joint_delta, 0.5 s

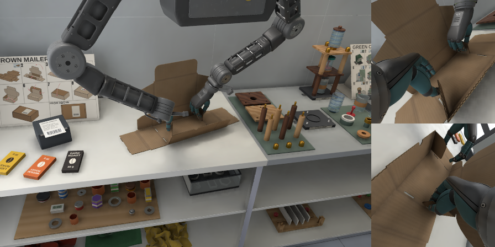R joints 27 41 -103 104 3 -34 2, 194 -80 37, 27 -17 -95, -8 98 -19, 0, tips 14 38 124, 21 50 124, 5 49 123, -12 52 120. L joints -10 46 -86 104 109 58 -67, 123 105 68, 23 -15 -96, -93 24 -26, 42, tips 15 -19 125, 21 -76 126, 4 -75 125, -12 -77 122. Torso joints 608. Base. Camera -872 456 762, 77 -33 -55, -37 -93 5

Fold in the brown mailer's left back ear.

R500495497485504508498500t504528487i499488494m500493497r500500500 L494597480461322518801458t502471493i500520496m500513498r500510500 B500500500
